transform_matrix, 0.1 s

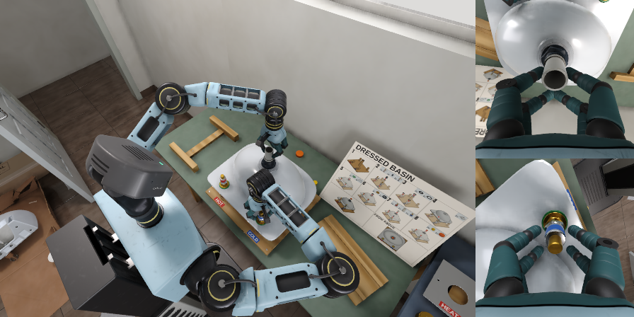R 351 -93 156, 0 0 -100, -86 50 0, 38, tips 19 -27 131, 19 27 131, -19 27 131, -19 -27 131. L 514 4 302, 0 0 -100, -12 99 0, 25, tips 18 20 130, 19 -21 131, -19 -6 126, -19 4 125. Base. Camera 86 -344 1013, 35 47 -81, 73 -68 -7
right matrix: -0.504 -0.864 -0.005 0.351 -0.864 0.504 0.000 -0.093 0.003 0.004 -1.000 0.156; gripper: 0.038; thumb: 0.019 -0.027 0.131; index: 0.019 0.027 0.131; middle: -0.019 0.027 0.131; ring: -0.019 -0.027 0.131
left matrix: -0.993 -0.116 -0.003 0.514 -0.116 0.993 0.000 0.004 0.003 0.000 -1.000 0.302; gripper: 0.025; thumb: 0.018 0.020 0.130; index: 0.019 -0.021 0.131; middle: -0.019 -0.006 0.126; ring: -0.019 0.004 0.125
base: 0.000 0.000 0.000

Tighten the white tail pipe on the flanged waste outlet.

right matrix: -0.504 -0.864 -0.005 0.350 -0.864 0.504 -0.001 -0.093 0.003 0.004 -1.000 0.156
left matrix: -0.931 0.364 -0.004 0.513 0.364 0.931 0.002 -0.005 0.004 0.000 -1.000 0.302; gripper: 0.010; thumb: 0.018 -0.006 0.118; index: 0.019 0.018 0.109; middle: -0.019 0.016 0.113; ring: -0.019 -0.017 0.112
